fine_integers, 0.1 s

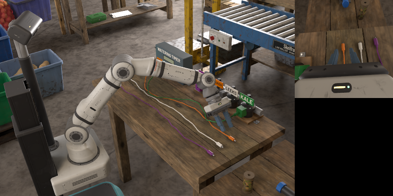R 642 -385 896, 9 -62 -78, -99 -14 0, 36. Base. Camera -128 -1329 1834, 33 77 -54, 90 -43 -7
64208,-38484,89622,19694,-17133,7030,3553,0,0,0

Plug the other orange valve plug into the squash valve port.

64312,-38975,89097,19780,-17056,7059,2853,11,0,-1
